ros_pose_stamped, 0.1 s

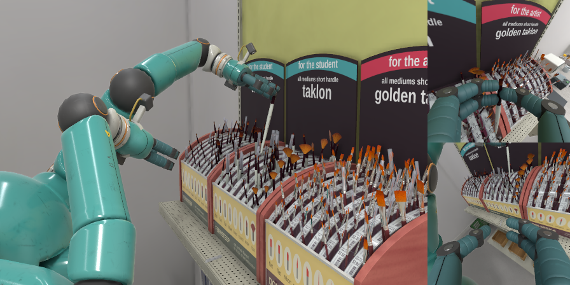R 333 41 363, 26 88 -40, 88 -39 -29, 24, tips 0 -21 146, 12 20 146, -12 20 146. L 557 343 459, 86 -22 -46, -17 -98 14, 0, tips 0 10 129, 12 -7 130, -12 -7 131. Camera 564 -833 520, -14 98 -15, 99 14 -2
right_pose: {position: {x: 0.3331, y: 0.0405, z: 0.3627}, orientation: {x: -0.740, y: -0.389, z: -0.383, w: 0.394}}
right_gripper: {position: 0.0236}
right_thumb: {thumb_x: 0.0000, thumb_y: -0.0211, thumb_z: 0.1456}
right_index: {index_x: 0.0115, index_y: 0.0196, index_z: 0.1465}
right_middle: {middle_x: -0.0115, middle_y: 0.0196, middle_z: 0.1465}
left_pose: {position: {x: 0.5569, y: 0.3428, z: 0.4588}, orientation: {x: 0.854, y: -0.037, z: 0.508, w: 0.104}}
left_gripper: {position: 0.0000}
left_thumb: {thumb_x: 0.0000, thumb_y: 0.0101, thumb_z: 0.1288}
left_index: {index_x: 0.0115, index_y: -0.0067, index_z: 0.1303}
left_middle: {middle_x: -0.0115, middle_y: -0.0074, middle_z: 0.1306}

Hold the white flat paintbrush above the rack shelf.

right_pose: {position: {x: 0.3409, y: 0.0504, z: 0.3400}, orientation: {x: -0.772, y: -0.360, z: -0.354, w: 0.386}}
right_gripper: {position: 0.0238}
right_thumb: {thumb_x: 0.0000, thumb_y: -0.0213, thumb_z: 0.1457}
right_index: {index_x: 0.0115, index_y: 0.0200, index_z: 0.1472}
right_middle: {middle_x: -0.0115, middle_y: 0.0200, middle_z: 0.1472}
left_pose: {position: {x: 0.5392, y: 0.2981, z: 0.4332}, orientation: {x: 0.883, y: -0.017, z: 0.445, w: 0.148}}
left_thumb: {thumb_x: 0.0000, thumb_y: 0.0075, thumb_z: 0.1272}
left_index: {index_x: 0.0115, index_y: -0.0039, index_z: 0.1290}
left_middle: {middle_x: -0.0115, middle_y: -0.0046, middle_z: 0.1293}
